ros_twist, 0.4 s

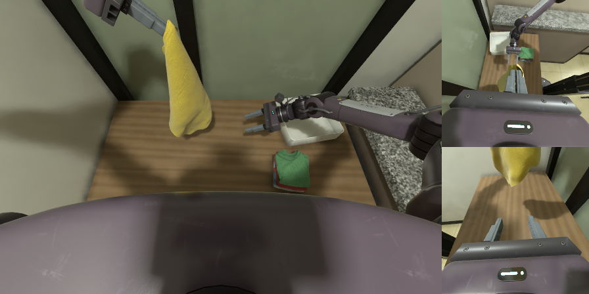R 508 -112 217, 1 88 -47, 100 0 1, 55. L 492 124 601, 1 -74 -67, -100 0 -1, 2. Base. Head 0 64. Camera 97 -3 824, 45 0 -90, 0 -100 0

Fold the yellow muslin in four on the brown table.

right_twist: {linear: {x: 0.025, y: 0.003, z: -0.012}, angular: {x: 0.00, y: 0.02, z: 0.00}}
right_gripper: {position: 0.055}
left_twist: {linear: {x: 0.034, y: 0.005, z: -0.013}, angular: {x: 0.00, y: 0.02, z: 0.00}}
left_gripper: {position: 0.000}
cmd_vel: {linear: {x: 0.012, y: 0.000}, angular: {z: 0.007}}
head: {pan: 0.00, tilt: 0.00}
